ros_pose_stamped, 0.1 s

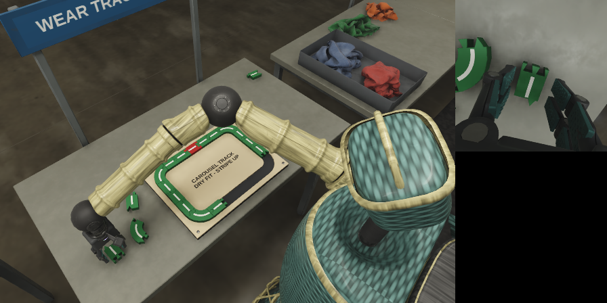R 654 367 52, 0 0 -100, 2 100 0, 57. Base. Camera 83 425 1090, 42 -47 -78, -75 -67 0
pose: {position: {x: 0.6540, y: 0.3671, z: 0.0521}, orientation: {x: -0.009, y: -1.000, z: 0.001, w: 0.000}}
gripper: {position: 0.0569}
base: {forward: 0.0000, left: 0.0000, turn_left: 0.000}

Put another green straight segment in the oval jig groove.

pose: {position: {x: 0.6535, y: 0.3664, z: 0.0439}, orientation: {x: -0.009, y: -1.000, z: 0.000, w: 0.000}}
base: {forward: 0.0002, left: 0.0000, turn_left: 0.000}
